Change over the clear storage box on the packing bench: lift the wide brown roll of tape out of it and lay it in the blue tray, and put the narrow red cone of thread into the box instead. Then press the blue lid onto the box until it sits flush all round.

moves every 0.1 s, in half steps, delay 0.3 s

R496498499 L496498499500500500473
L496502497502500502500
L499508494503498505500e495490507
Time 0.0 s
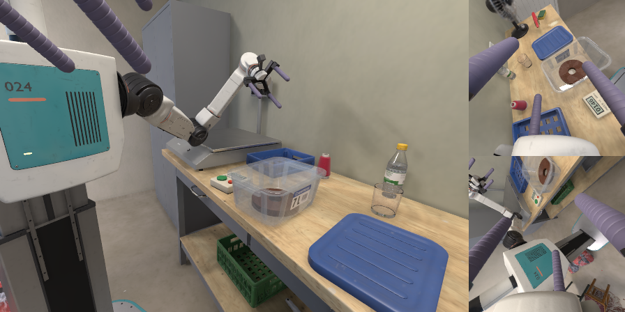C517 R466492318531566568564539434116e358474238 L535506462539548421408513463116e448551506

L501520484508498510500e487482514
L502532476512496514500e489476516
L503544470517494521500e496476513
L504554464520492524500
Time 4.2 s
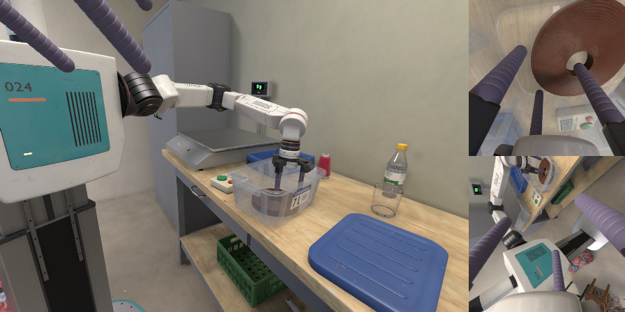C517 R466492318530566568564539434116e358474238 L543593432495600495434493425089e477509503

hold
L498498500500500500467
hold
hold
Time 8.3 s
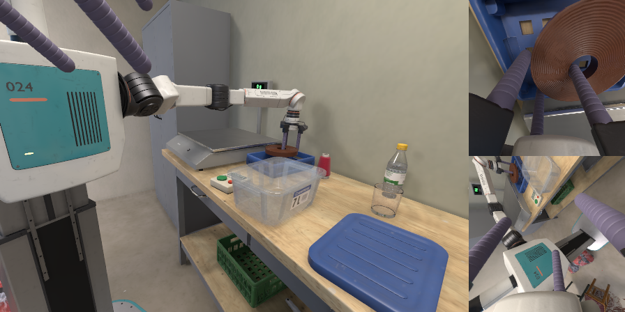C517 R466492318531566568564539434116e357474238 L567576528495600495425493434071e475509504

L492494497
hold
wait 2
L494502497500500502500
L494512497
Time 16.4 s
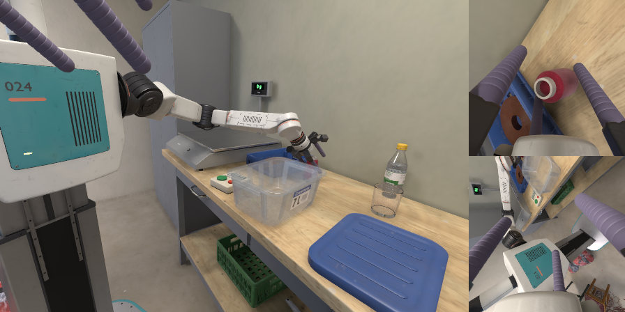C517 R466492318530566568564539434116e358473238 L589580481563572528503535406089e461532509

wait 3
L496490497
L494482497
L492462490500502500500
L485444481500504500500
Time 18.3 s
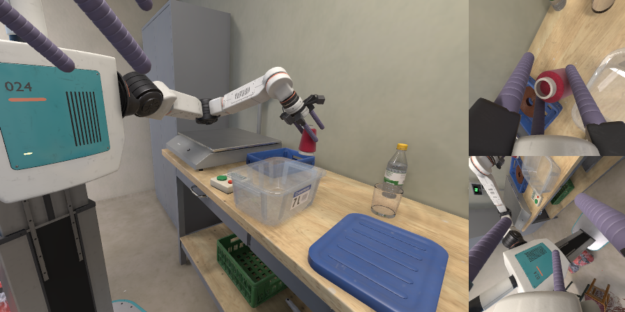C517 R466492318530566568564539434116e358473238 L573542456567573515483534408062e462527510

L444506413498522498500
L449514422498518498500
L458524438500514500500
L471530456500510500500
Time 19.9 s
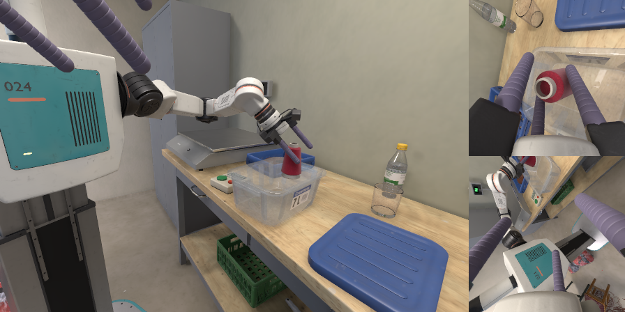C517 R466492318530566568564539434116e358473238 L552553420570572496459535416062e464525509

L496568499
L496560499
L496544501e498510498
L496528501e500506498
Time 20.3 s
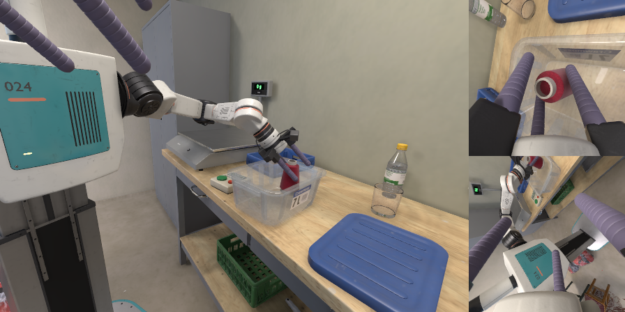C517 R466492318531566568564539434116e358473238 L552570420570572496459535416062e461528510

L496516499e504498499
L498506500
hold
hold
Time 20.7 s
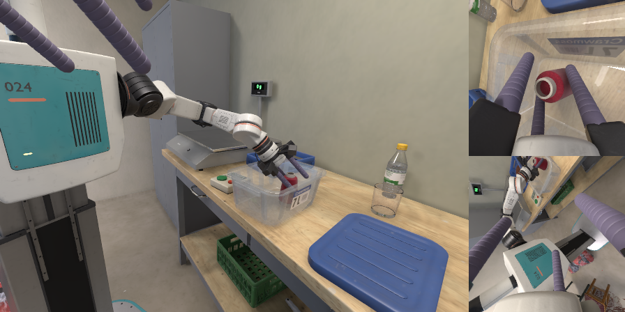C517 R466492318530566568564539434116e358474238 L552578421570572496459535416062e461529510

R498500500500500500464 L498498500500500500520
hold
R496498499
hold
hold
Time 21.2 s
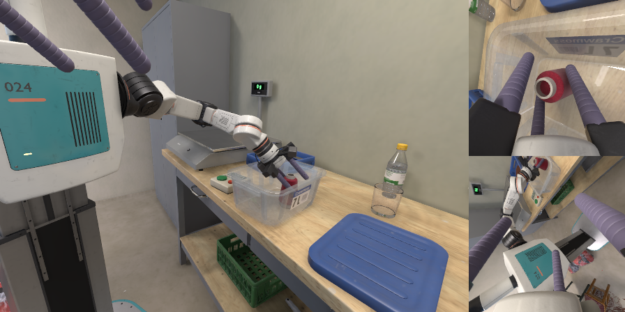C517 R466492318530566568564539434116e358474238 L552579420569572496459535416062e461529510

hold
R500500502 L496496501
R506506503498500498500 L496488501
R517516505495500493500 L498474500
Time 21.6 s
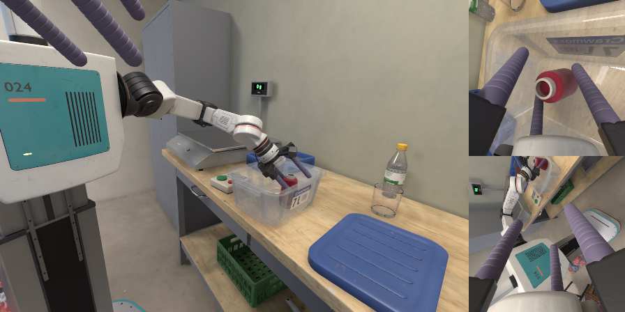C517 R466492317530566568564539434080e358474238 L552579420569572496459535416082e461529510

R535530508492500488500 L500454498
R554544514489500484500 L503434496498502500500
R568558516483500481500 L510418492496504501500
R578566518479502478500 L521412485495506503500
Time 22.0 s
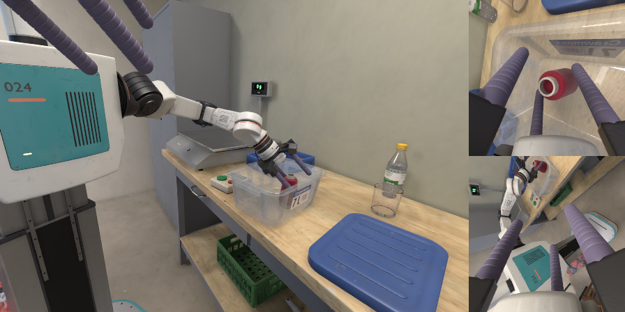C517 R469495318533567567565535433080e359473238 L552575420569572496459535416082e461529510

R582566520479502478500 L537422476493510503500
R582568520479500478500 L549440466489512502500
R582566518477500478500 L562462456489514504500
R580566518477502478500 L574480450489516504500
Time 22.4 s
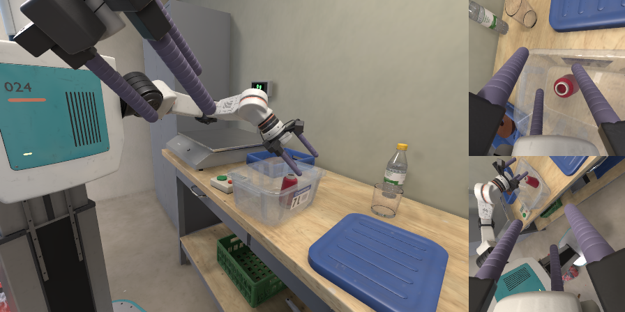C517 R485508322542570558569516430080e369471239 L555558418568573491455532416082e464526509

R578562516477502480500 L578492449487514504500
R574562517477502482500 L576498448487514502500
R576562517477502482500 L578506449487516502500
R578564518477500482500e583470559 L578514449487516504500
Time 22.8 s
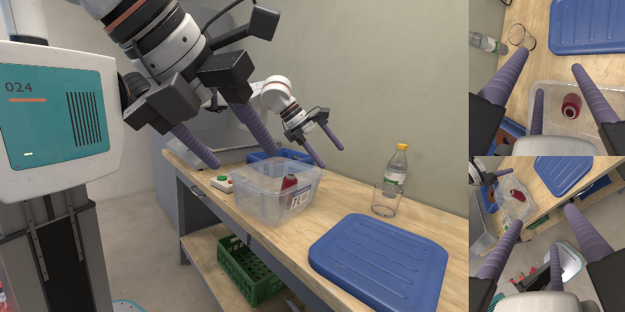C517 R506525327554572545570492429080e389467246 L573551407563574477445522420082e477507503

R578562516475500481500e584472567 L576522450487516504500
R575560515475500481500e583482571 L571528452487516502500
R569556514478502484500 L564534456487514502500
R561548513480502486500 L557532463487512502500
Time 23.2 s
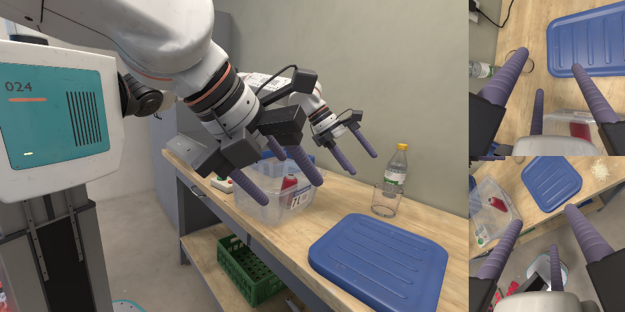C517 R523539331562571532568471433080e406461258 L590554395557573464435513425082e488490491

R557544512480502488500 L553532467488512500500
R557544510480502488500 L548536468490510500500
R559546512480502488500 L544542469492510501500
R561550513479502490500 L540546470494510501500
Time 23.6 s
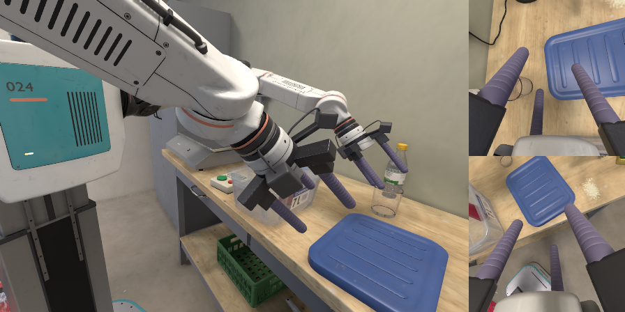C517 R538551334569569521564454439080e421462271 L604561387552571452428506431082e498489479

R565558511477502490500 L534552478494508501500
R565564511477502490500 L525552482
R553566511483500491500 L512542490498502500500
R537558507489500494500 L501524494
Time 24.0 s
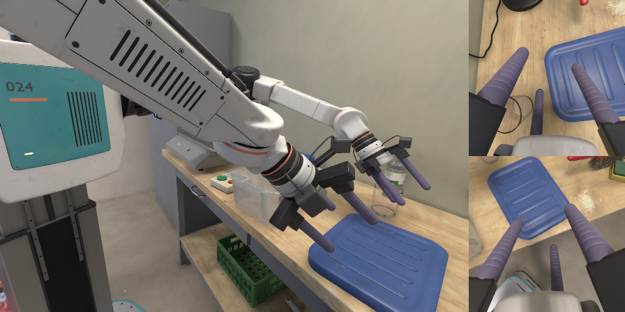C517 R552563337574567510561441447080e434470282 L614571380547569445423501436082e505498468

R520542499 L496508499
R506524499498502498500 L494500499
R498512498
R498502498
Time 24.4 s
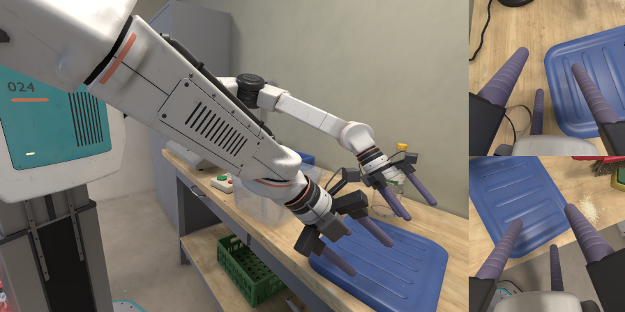C517 R561575339576565504559434453080e442480289 L617578379546568444423500437082e507502465

hold
hold
hold
hold
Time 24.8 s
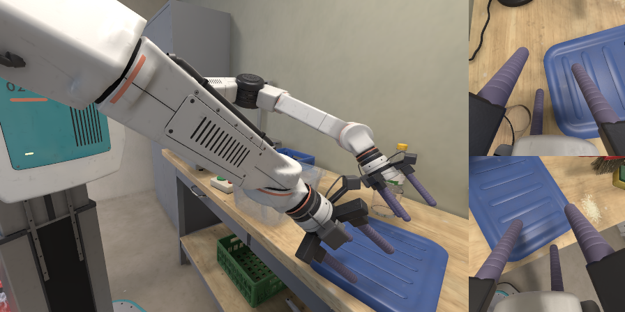C517 R562578339576564504558434452080e444483290 L616578379546568444423500436082e507502465

R494496497
R494494497
hold
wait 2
R496506499 L496502499
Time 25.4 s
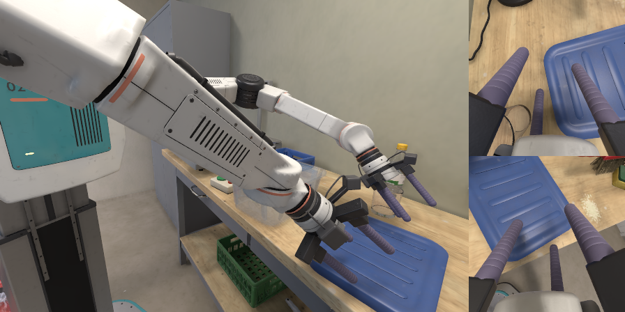C517 R562577339577564504558434452080e443483290 L616578379546568444423500436082e507502465

R496514499 L496510497
R498526502 L494522497
R498534502 L492532497
R500534502 L491532494
R501528504 L491526494
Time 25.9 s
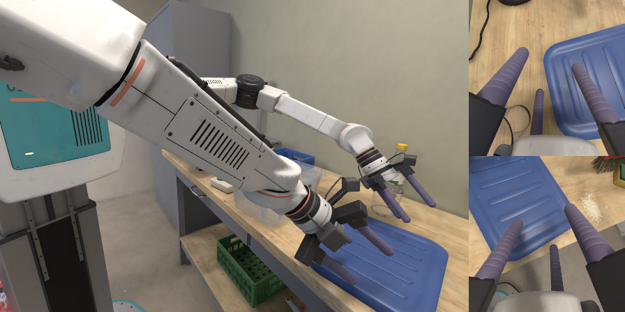C517 R562579339577564504558434452080e444486290 L616580378547568444423500436082e508504464

R503516505 L489512494
R503506507 L489504494
L491498494
R501498506 L489498492
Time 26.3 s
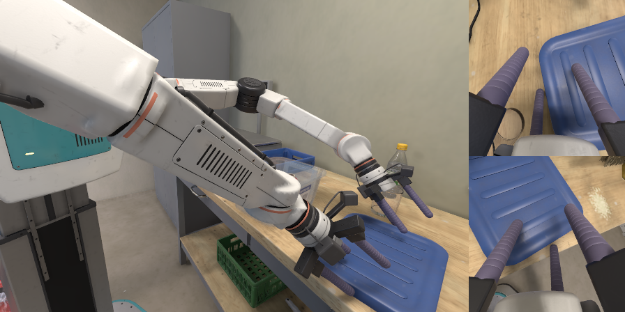C517 R563587340576564504558434452080e446491291 L615587378546568444423500436082e508506464

hold
R501498504
hold
hold
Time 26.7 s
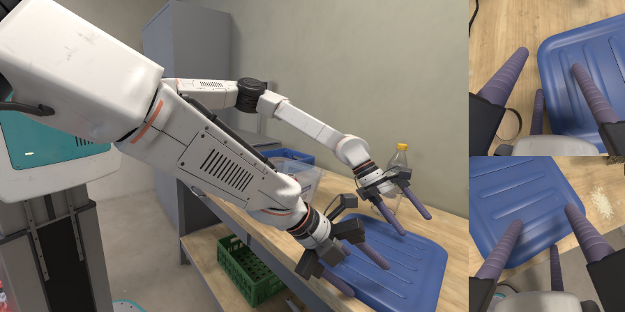C517 R563587340576565503558434452081e446491292 L615587377547568444423501436083e508506464

R503494505 L490494490
R503486507 L488486490e501494494
R501470508 L487472492e501484496
R498452512 L485454493
R496434513 L482436497
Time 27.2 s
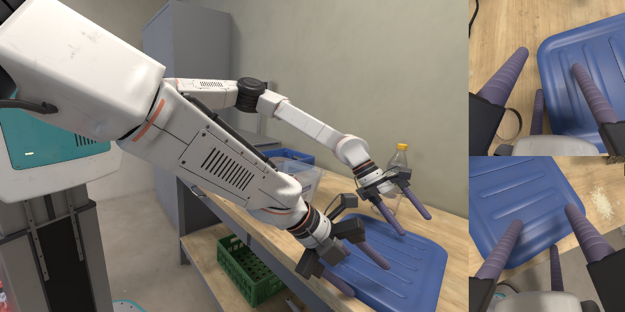C517 R563587340576565502558434453081e446491293 L615587377547568444423502436083e508506464

R495422515 L482422499
R495412517 L482414501
R493408519 L479410502
R493406519 L477410504
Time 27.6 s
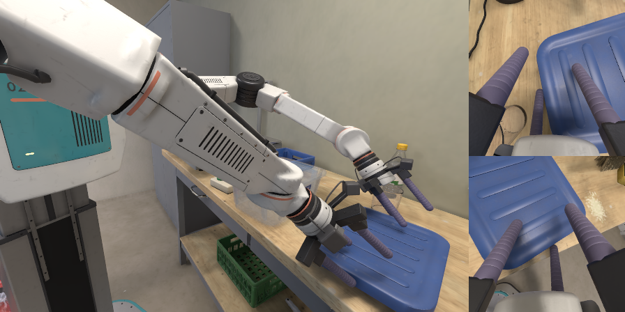C517 R562579341576565502558434453081e445484293 L614579378548568444423502437083e507500466

R490410523 L475412506
R482422531 L469424513
R475438540 L461440524
R464458553 L451460536
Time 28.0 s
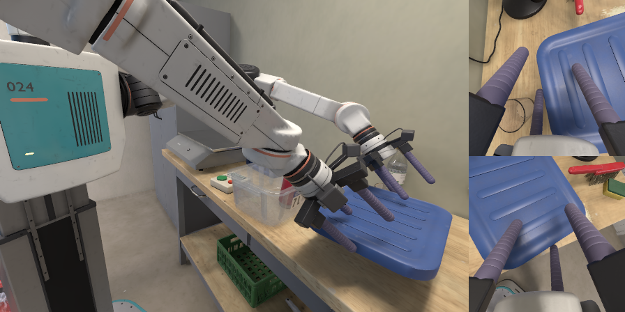C517 R561561343576565502558434453081e440471294 L612561380548568444423502436083e503492471

R456472563 L443478547
R449486572 L435488556
R446492576 L433494559
R444494578e502484537 L431498559
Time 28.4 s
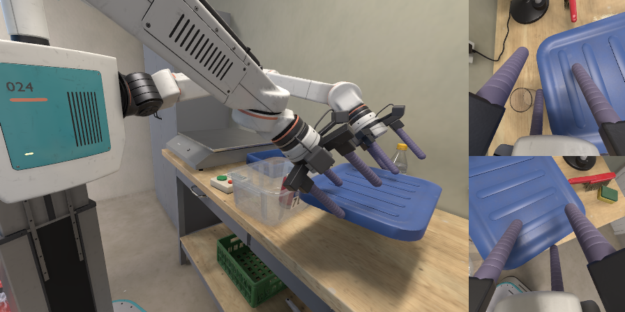C517 R553549352576565502558434453081e436460297 L605548389548568445423503436083e494491484

R444494576 L431500561
R446494576 L431498561
R446496576 L431498559
R444496576 L431500559
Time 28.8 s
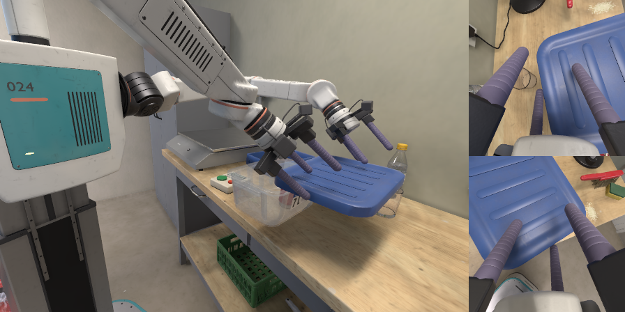C517 R543548364576565502558434453082e435456302 L594547401548568445423503436083e485498496

R444496576 L431500559
R447496574 L433502559
R449496572 L435502558
R454502567e513514533 L438508550
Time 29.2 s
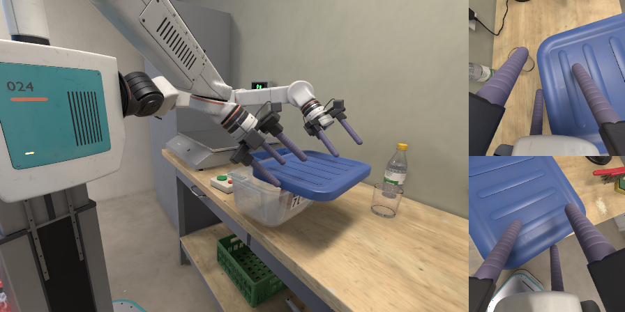C517 R528548381576566502558434453082e434451313 L580547418548568445423503436083e467519509

R459506558e526534517 L446512543
R470510545e530542505 L456514531497502506500
R480510535e528542503 L464514520
R488506524e522536500 L474510510
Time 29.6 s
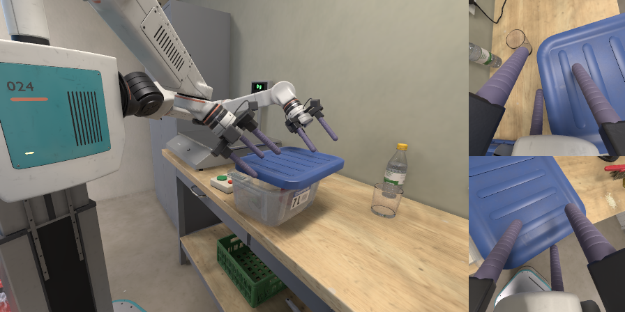C517 R517549395576566502558434453082e436453319 L569549432548568445423503436083e453532512

R495502517e518528499 L479506502
Re512518502
hold
R503494507 L489500492
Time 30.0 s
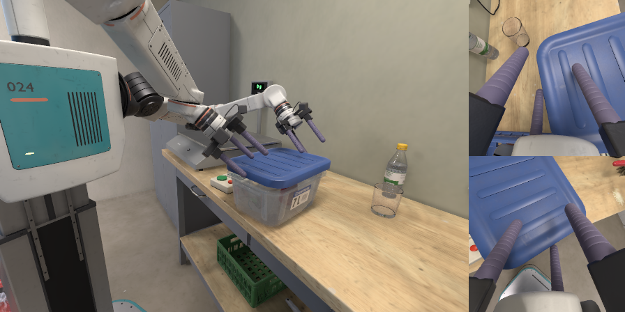C517 R512552400575566502559434453082e439458319 L564551437548568444422502437083e449535513

hold
hold
R507496507503500496500 L491502492
R509498508504500499500 L495506493497500508500
R511500508504498501500 L497512493496500510500
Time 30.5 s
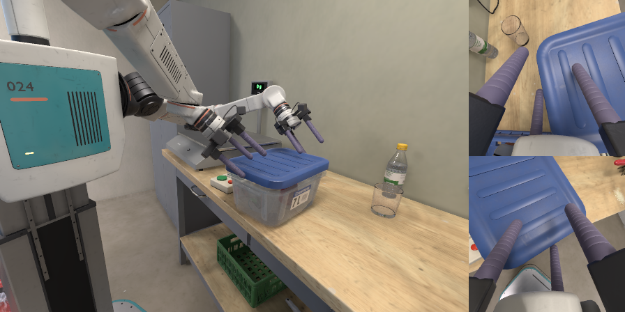C517 R512553401575566502559434453082e440459319 L564552437547568444422503437083e448535513

R513502506504498501500 L497516491496500510500
R509504506 L493514491
R503504507 L489508492
R497500508503498496500 L481504493
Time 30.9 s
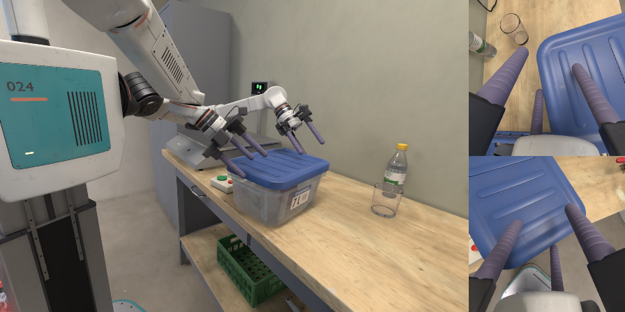C517 R513553401574567502560435452082e440460319 L565554438546569444422501437083e449535513

R493498507 L479502492
R495502507503498494500 L481504493
R501506506501498492500 L485506491496498501500
R503506507e509516506 L487506492
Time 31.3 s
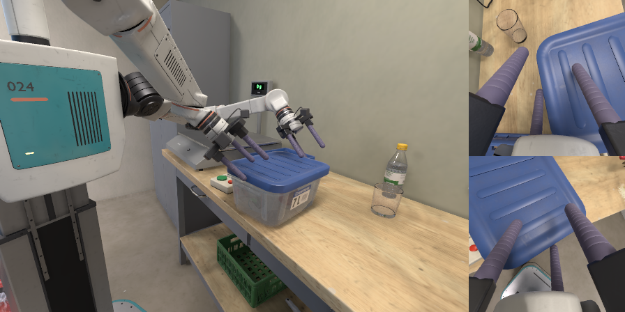C517 R513555401573568501561436452082e441461319 L565556438545570444422500437083e449535513

R503502507503498494500e513524498 L487506492495500503500
R505500505503498494500
hold
hold
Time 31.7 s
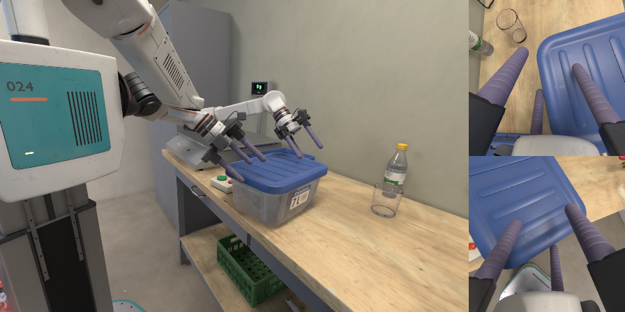C517 R512557402574567501560435453082e442463320 L564557438547568444422501437083e447537513

R502494502 L491502494
R500494500 L492500497
R495492495505500495500 L498496500497500504500
R489488492505500495500 L501488504498498502500
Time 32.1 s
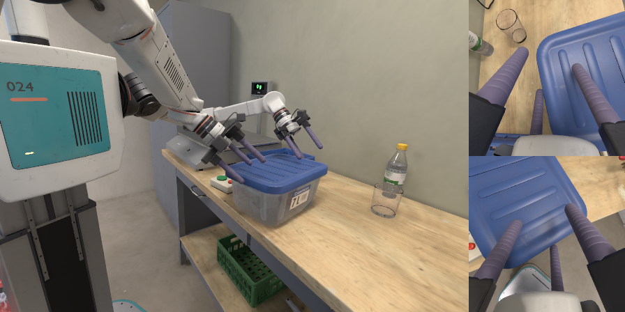C517 R512557401575567501559434454081e442463320 L564557438546568444422501437082e447537513

R488476490 L503474505500498500500
R493468495 L500466502
R503466505500498498500 L489466494
R515472517 L478472484
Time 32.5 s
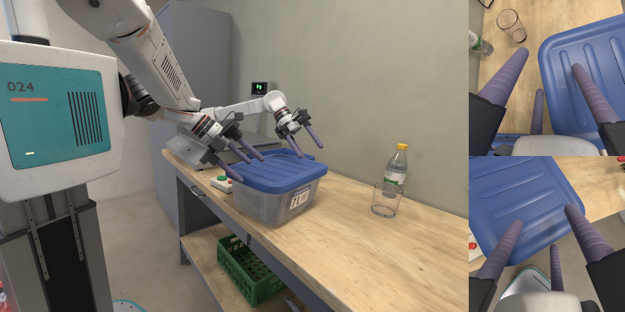C517 R511556400576565503558434452080e442463318 L564556439546568443423500437082e447536513

R521488522 L473488479
R521504522 L474502477
R514514515 L480514484
R503518505 L489518492
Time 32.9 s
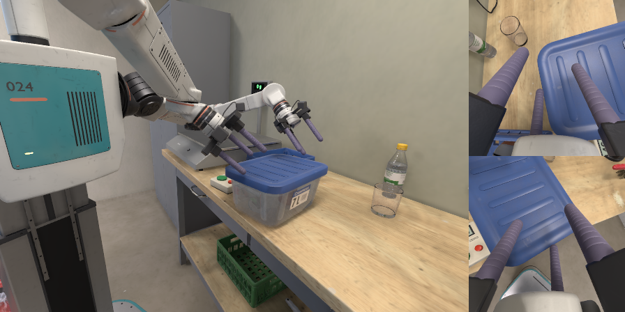C517 R513550403577564503558434453080e441461318 L561550436546569444423500437082e447535513

R498518498 L494518497
R496522499e514528500 L496518499
R496524499e517536497 L498524500
R498524500e515532496 L498526500
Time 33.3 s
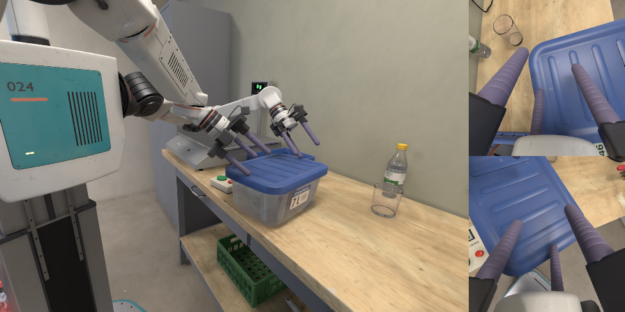C517 R516553405577564503558433453079e442464321 L559554434546568444423500437081e446537513

R498530500e514530500 L498526500
R498534500e511524504 L498532498
R500536500 L500532498
R500534500 L500530498
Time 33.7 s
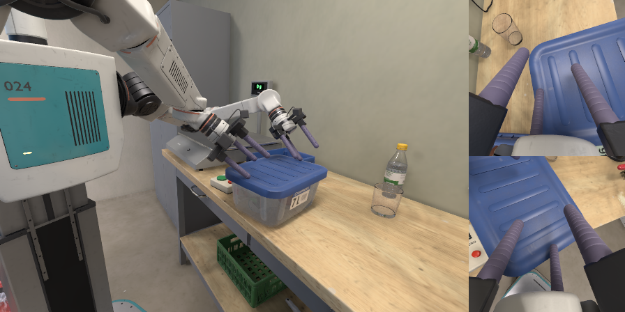C517 R515555405577563503557432453077e445468320 L559556434548568444423502437080e445538513

R500524500 L500520498
R500510500 L500506498495500507500
R498490500 L500486498
R498470500 L498466498
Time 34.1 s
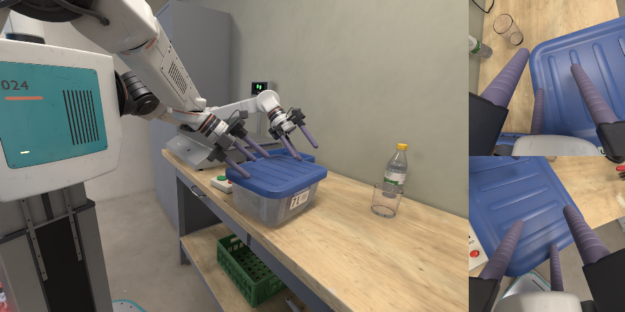C517 R515555405577563502557432454076e445468321 L559556434548568445423503437079e445537513

R496460497 L496458499
R490466496 L492464499
R490482498 L492480499
hold
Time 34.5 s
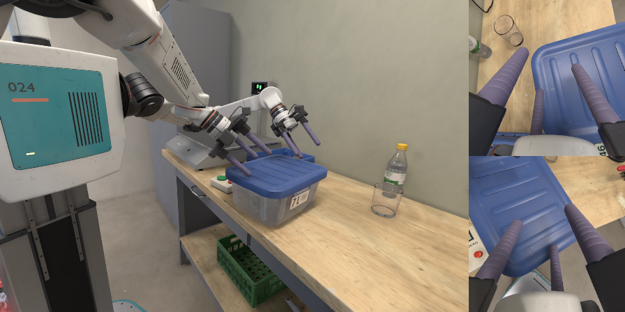C517 R516551405576564503558433453080e443466318 L560551434546568443423500437082e446536513

L500500500
hold
hold
hold
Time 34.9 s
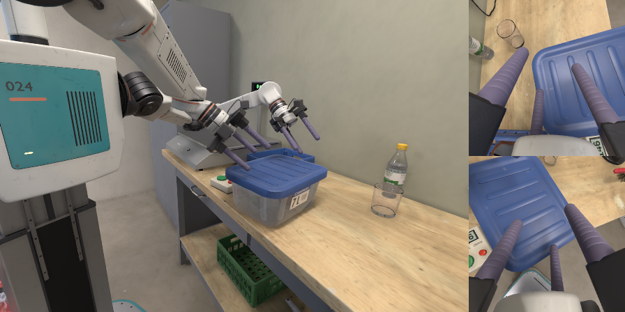C517 R515549405577564503558434453080e443465317 L559549434546568443423500437082e446536513

R496484499500500500536 L496484499500500500534
R494468499 L494468501
R484448497 L488446508
R472430497 L481428517
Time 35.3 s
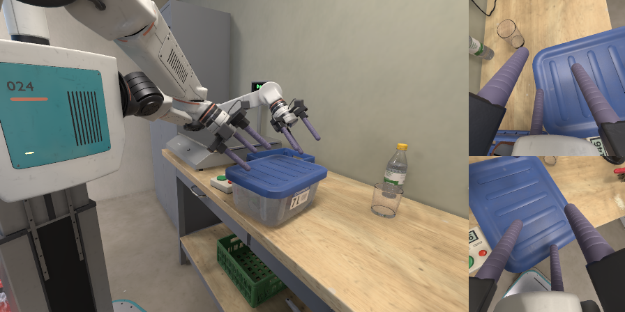C517 R515548405577564503558434453080e443464317 L559548434546568443422500437082e447536513

R460422497 L473420526
R454428498 L470426531
R462448499 L477444526
R476468498500502500500 L485466516
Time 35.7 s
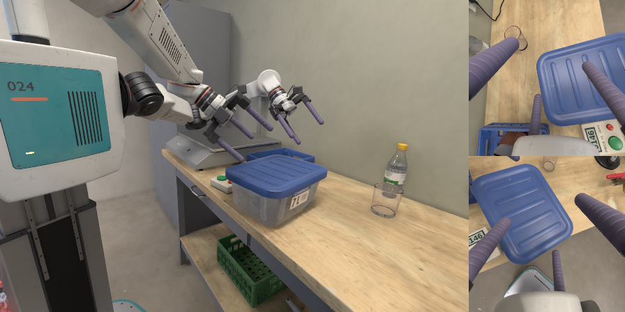C517 R512536405577564504558434453116e439459315 L557536437546568443423500437116e448534513

R490486498 L493484505
hold
R496498499
L496498499
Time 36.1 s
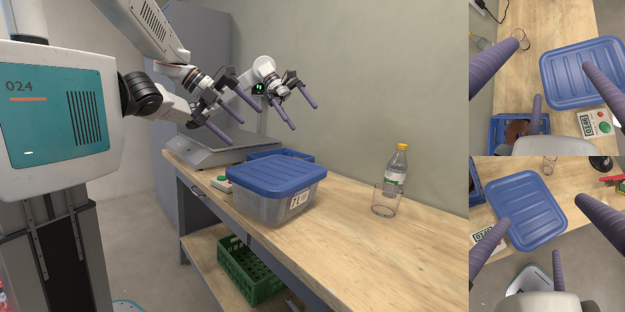C517 R505526404577564503558434452116e434452312 L553526442546568443423500437116e447533514

hold
hold
hold
L496500499
